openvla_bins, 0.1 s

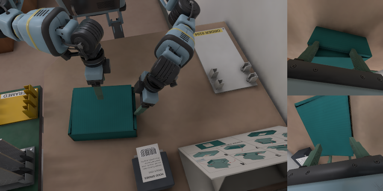R -148 -30 733, 1 62 78, -6 -78 62, 75. L -25 22 804, -42 47 77, 6 87 -50, 85. Base. Camera 799, 0 -50 -87

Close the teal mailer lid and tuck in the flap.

129 127 140 118 129 127 174 128 128 128 128 128 128 197 128 128 128
